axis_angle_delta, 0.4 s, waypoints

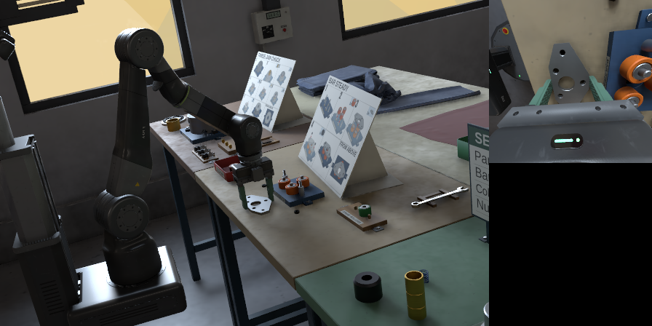R 447 72 14, 0 0 -100, 100 9 0, 72. Base. Camera 116 -1507 697, 18 93 -33, 95 -25 -17

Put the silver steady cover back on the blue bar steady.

position: 0.0 0.0 0.3; rotation: -0.42 0.90 0.12 0.1; gripper: 6.2
base: 0.0 0.0 0.0
